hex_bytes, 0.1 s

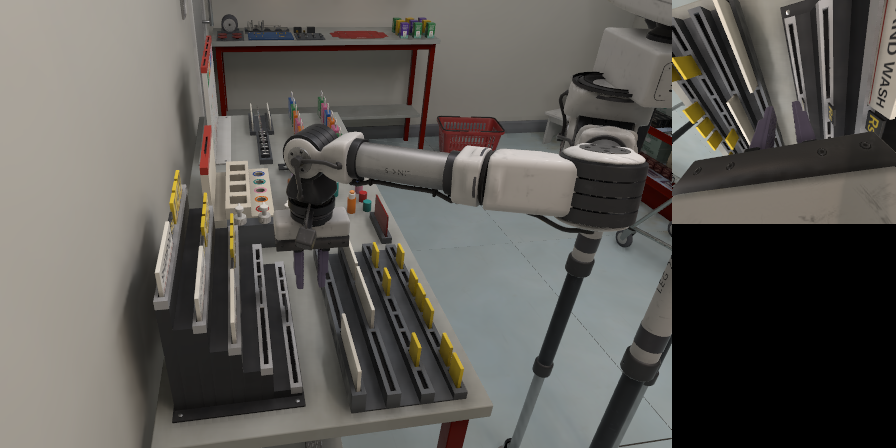R -28 510 671, -1 100 0, -98 -1 -18, 24. Base. Camera 656, 1 52 86, 100 -3 0

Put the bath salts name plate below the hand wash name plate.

8E8774864800800800C85800800800
